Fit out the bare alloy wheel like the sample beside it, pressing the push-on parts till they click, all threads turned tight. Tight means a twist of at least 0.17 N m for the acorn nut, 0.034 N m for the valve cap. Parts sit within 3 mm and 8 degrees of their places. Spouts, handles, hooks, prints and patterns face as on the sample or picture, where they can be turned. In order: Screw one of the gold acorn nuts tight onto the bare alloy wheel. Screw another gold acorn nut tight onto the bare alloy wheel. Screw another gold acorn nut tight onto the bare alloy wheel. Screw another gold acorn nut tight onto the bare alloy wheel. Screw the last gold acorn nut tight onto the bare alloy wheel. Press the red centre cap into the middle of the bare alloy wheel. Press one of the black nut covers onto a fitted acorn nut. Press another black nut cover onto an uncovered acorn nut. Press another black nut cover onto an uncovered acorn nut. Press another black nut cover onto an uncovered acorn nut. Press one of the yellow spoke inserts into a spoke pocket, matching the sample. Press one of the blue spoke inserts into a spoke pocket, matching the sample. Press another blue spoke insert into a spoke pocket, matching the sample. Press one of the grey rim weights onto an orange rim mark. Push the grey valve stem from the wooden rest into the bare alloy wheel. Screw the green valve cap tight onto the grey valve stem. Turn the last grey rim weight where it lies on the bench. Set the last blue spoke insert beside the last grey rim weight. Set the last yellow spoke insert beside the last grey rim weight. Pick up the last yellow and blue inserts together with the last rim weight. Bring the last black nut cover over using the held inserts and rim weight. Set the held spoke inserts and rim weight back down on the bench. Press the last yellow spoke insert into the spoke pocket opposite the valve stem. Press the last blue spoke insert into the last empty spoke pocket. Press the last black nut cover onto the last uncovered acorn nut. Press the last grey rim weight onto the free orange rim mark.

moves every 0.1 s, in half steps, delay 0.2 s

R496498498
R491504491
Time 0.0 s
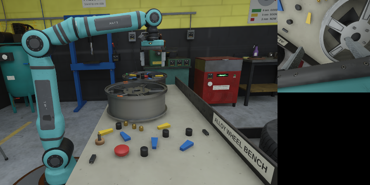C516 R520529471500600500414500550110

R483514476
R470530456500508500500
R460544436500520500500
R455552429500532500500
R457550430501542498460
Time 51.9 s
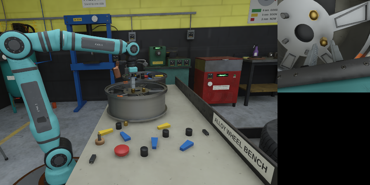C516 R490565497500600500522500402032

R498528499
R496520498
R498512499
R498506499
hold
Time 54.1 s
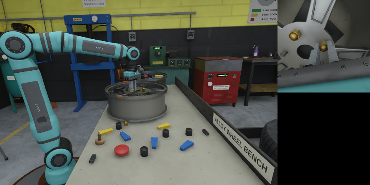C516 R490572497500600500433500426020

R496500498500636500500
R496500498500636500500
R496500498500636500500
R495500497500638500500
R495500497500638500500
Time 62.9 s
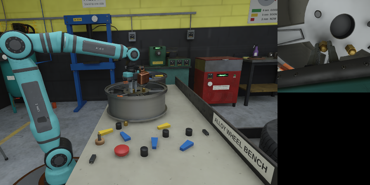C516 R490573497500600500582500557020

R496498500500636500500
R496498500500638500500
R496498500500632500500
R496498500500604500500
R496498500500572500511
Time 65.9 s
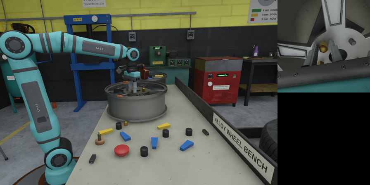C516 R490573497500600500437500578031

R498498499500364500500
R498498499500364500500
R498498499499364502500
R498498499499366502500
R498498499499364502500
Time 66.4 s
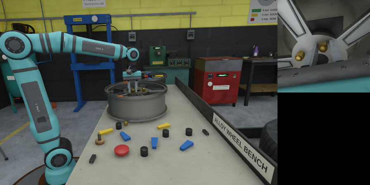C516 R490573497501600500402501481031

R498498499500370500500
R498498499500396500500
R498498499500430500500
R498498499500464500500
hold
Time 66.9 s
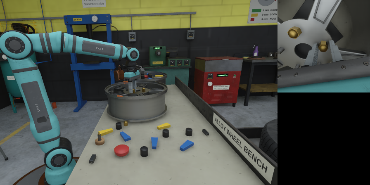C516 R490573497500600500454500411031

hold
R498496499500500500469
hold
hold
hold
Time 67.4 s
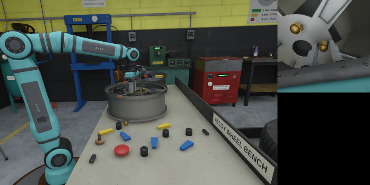C516 R490573497500600500464500407022

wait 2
R498498499500544500500
R498498499500588500500
R499498497500624500500
R499498497500634500500
R497498496500636500500
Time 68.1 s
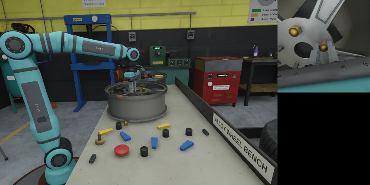C516 R490573497500600500446500416020

R497498496500636500500
R497498496500636500500
R497498496500636500500
R496498496500636500500
R495498497500636500500
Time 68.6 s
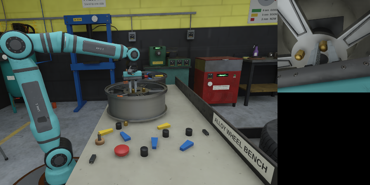C516 R490573497500600500400500497020

R495498497500636500500
R495498497500636500500
R495498497500636500500
R495498497500634500500
R495498497500634500500
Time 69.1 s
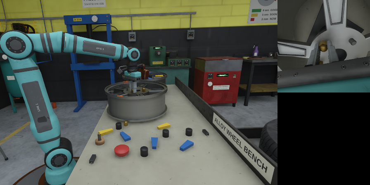C516 R491573497500600500443500582020

R494498499500636500500
R494498499500636500500
R494498499500636500500
R494498499499636502500
R493498501499636502500
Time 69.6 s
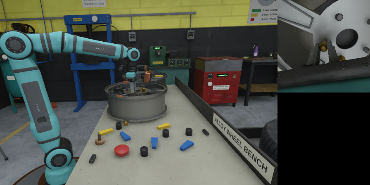C516 R491573497500600500537500593020

R493498501500636500500
R495498502500636500500
R495498502500636500500
R495498502500636500500
R495498502502634501500
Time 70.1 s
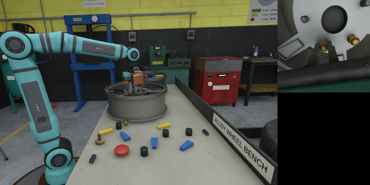C516 R490573497501600500598499520020

R496498503502630501500
R497498501502604501500
R497498501502570501511
R497498501502536501500
hold
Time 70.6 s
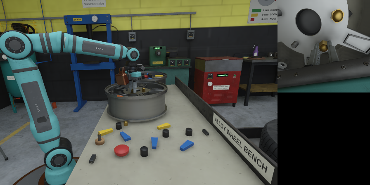C516 R490573497500600500574500433020

R498498499500504500500
hold
hold
hold
R498498499500456500500
R498498499500412500500
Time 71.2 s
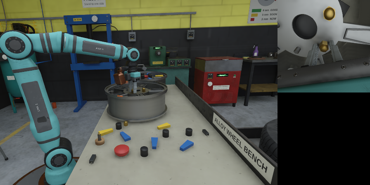C516 R490573497500600500562500422031

R498498499500374500500
R498498499500364500500
R496498498500362500500
R496498498500364500500
R498498499500364500500
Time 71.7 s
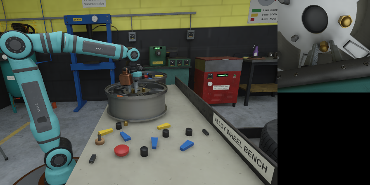C516 R490573497500600500592500460031

R498496499501364498500
R498498499501362498500
R498496499501368498500
R498498499500396500500
R498498499500430500500
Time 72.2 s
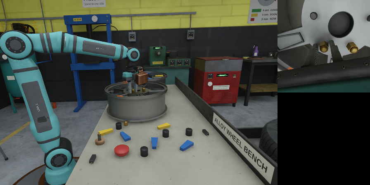C516 R490573497500600500584500555031

R498498499500464500500
hold
hold
R498498499500500500469
hold
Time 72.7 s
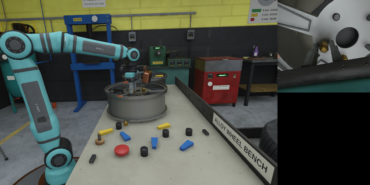C516 R490573497500600500537500593031

hold
hold
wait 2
R496498498500544500500
R496498498500588500500
R496498498500624500500
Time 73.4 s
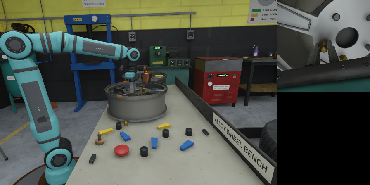C516 R490573497500600500536500593020

R496498498500630500500
R496498498500618500500
R496498498500600500500
R496498498500578500500
R496498498500558500500
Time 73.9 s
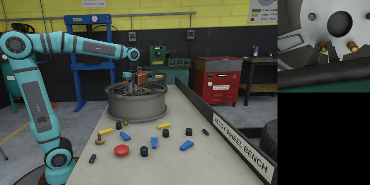C516 R490573497500600500586500551020

R496498498500542500500
R496498498500528500500
R496498498500518500500
hold
hold
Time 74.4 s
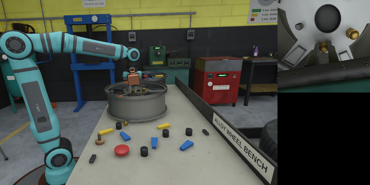C516 R490573497500600500600500503020

hold
R498498499500500500500
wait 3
R498498499500500500511
hold
hold
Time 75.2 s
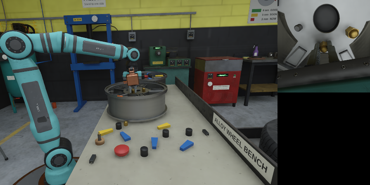C516 R490573497500600500600500500023

hold
R497480496
R494460490500502500500
R489436472503504499500
R482428451504506500500
R476438421512510499500
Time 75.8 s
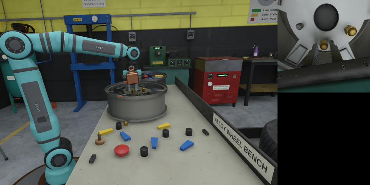C516 R490571497500600500600500500031

R469456400519516498509
R467474386526522497500
R465486382529524496500
R466498383527526495500
R469510387525526495500
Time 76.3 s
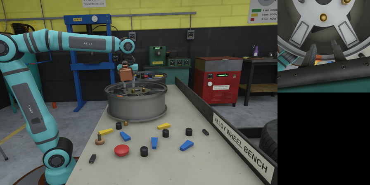C516 R485560479501599512599500489040

R474536400525526495500
R481564417526524493500
R488594447526524493500
R496614476524524492500
R501620494522524491500
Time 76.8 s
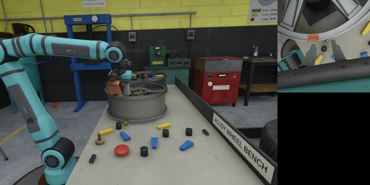C516 R480566458509595531596500472040

R502618501518520491500
R500602500512514493500
R500586500506508496500
R501564498
R501544498
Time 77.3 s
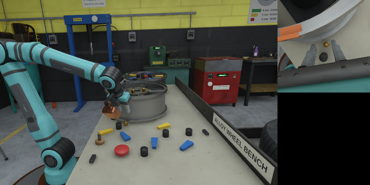C516 R480590457519589542591500458040

R498524499
R498510499
hold
hold
hold
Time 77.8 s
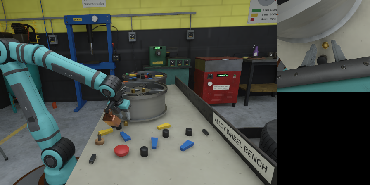C516 R480598457520588542590500457040

hold
hold
hold
R501498498
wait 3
R499514497500498500500
R499528497500496500500
R499538497
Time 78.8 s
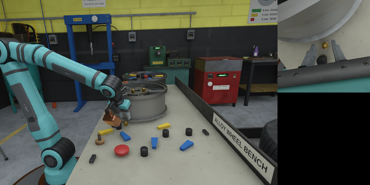C516 R480598457520588542590500457040

R501534498
R499524497
R499516497
hold
hold
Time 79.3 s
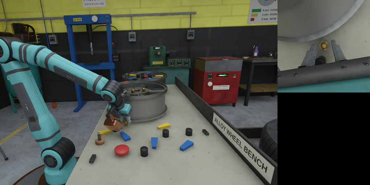C516 R480604456519588543591500459040

R498500499
R498500499500500500460
hold
hold
hold
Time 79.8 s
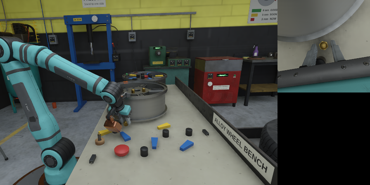C516 R480605456519588542591500459025

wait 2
R504486491
R512478479
R527478455
R537490434
R542496425
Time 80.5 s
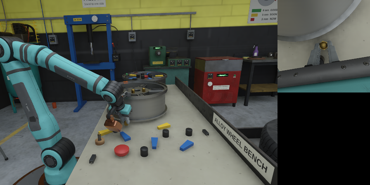C516 R481604455519588542591500459020

R537502429
R525508450
R512518470500500500512
R504516488
hold
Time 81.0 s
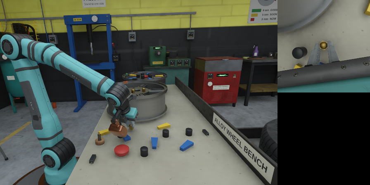C516 R488603442519588543591500459020

hold
R498498499
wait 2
R500480504
R503464508500498500500
R502460510498488499500
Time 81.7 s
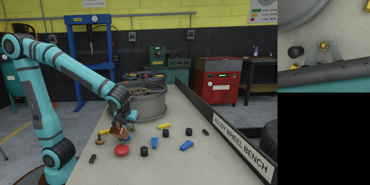C516 R489605441519588543591500459032

R497472505495474502500
R495486502487448503500
R490494497483424503500
R491496496479406501500
R489496495478398500500
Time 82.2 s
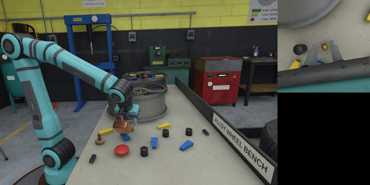C516 R489600442510590541597500476032

R490496493475396497500
R493496492477394493500
R493496492478394489500
R497496492480394486500
R499494493483394480500
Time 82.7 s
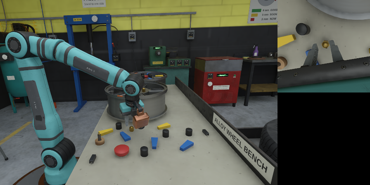C516 R488600441487596524588500548032

R501496494486396479500
R501496494491398478500
R502496496493402479500
R504496497496416480500
R503494499499434484507
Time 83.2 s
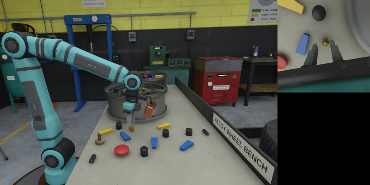C516 R488599440489599504537500593032

R502496501501458489500
R502496505501476494500
hold
hold
hold
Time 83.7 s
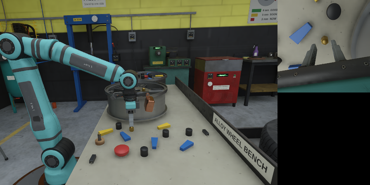C516 R489599440499600500491500600039

hold
R500514500500504500500
R500528500500508500500
R499542502
R497544501
R497536501
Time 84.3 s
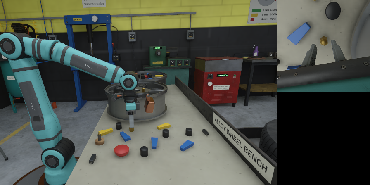C516 R489602441500600500493500600039

R498526499
hold
hold
R498500499
R498500499501500498461
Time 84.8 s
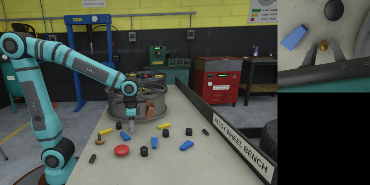C516 R489608441499600500494500600039

hold
hold
hold
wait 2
R501476498500498500500
R504452496499494497500
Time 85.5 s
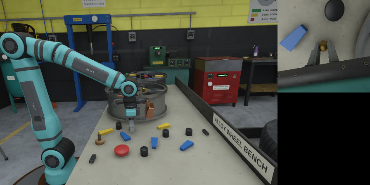C516 R489608441500600500494500600020

R514418494500486496500
R522396495501474494500
R526378502502456492500
R528368512502440492500
R523366525503420495500
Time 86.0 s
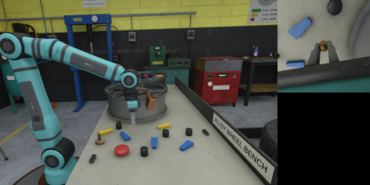C516 R491598440502600500487500599020

R522370542501404498500
R518386558500390500500
R515404574500382500500
R514428589499380502500
R513450600499378502500
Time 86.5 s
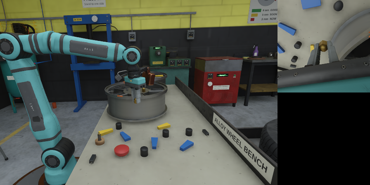C516 R497569447504600503428501570020

R513470609499378502500
R513482614499378502500
R514490621499378502500
R515496623497378501500
R516502626498378499500
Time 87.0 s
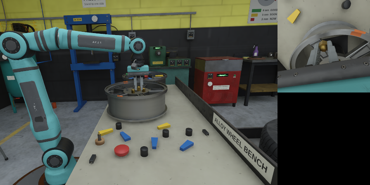C516 R500560469500600503401500489020

R515504628498378499500
R515508628501378498500
R515510628501378498500
R517514624501380498500
R514514616499384497500
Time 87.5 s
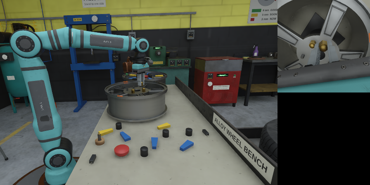C516 R503560492499600500439500421020

R512514602501396498500
R508514582501412498500
R504518555501438498500
R502522532501462498500
R498518513500482500500
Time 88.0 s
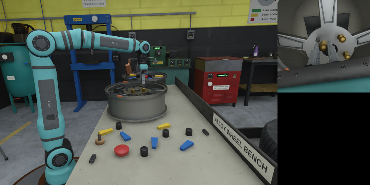C516 R507564517500600500520500402020

hold
R497500501
hold
hold
hold
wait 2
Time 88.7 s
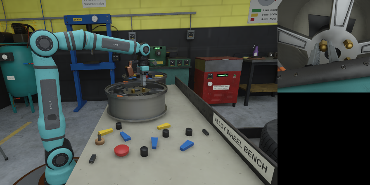C516 R507567520500600500531500405020

hold
R496498500
R496500500
R496504500
R498508499
R498510499
R498512499
R498512499
R498512499
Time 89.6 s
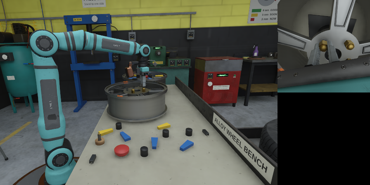C516 R507569520500600500531500405020

R498510499
R496510498
R496508498
hold
hold
